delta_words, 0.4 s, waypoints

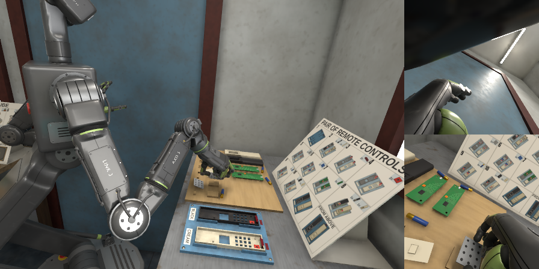R 79 389 651, 2 98 17, 100 0 -9, 24, tips 16 20 106, 16 74 108, 6 44 68, -10 42 60, -22 40 54. L -367 172 927, 82 -49 29, 50 86 6, 96, tips 15 12 123, 21 -106 124, 4 -106 125, -13 -107 122, -28 -104 102. Base. Camera 435, 3 33 94, 100 -8 0

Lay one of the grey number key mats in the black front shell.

R right 32 up 22 near 83 tipaway 0 close 4t500502499i500497499m500500500r500500500l500500500 L near 1t500500500i500500500m500500500 B500500500
